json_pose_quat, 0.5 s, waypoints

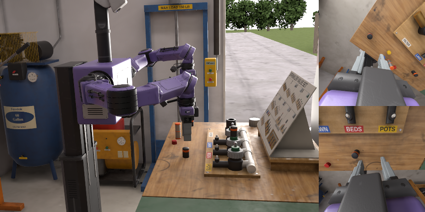R 422 -191 113, -1 -1 -100, 18 -98 1, 52. L 390 309 187, 0 0 -100, 50 -87 0, 41. Base. Camera 535 -1516 553, -16 96 -23, 99 15 -4
{"right": {"position": [0.422, -0.191, 0.113], "rotation": [0.003, 0.996, 0.090, -0.005], "gripper": 0.052}, "left": {"position": [0.390, 0.309, 0.187], "rotation": [0.002, -0.966, -0.260, 0.001], "gripper": 0.041}, "base": [0.000, 0.000, 0.000]}

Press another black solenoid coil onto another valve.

{"right": {"position": [0.410, -0.121, 0.057], "rotation": [0.001, 0.996, 0.086, 0.001]}}
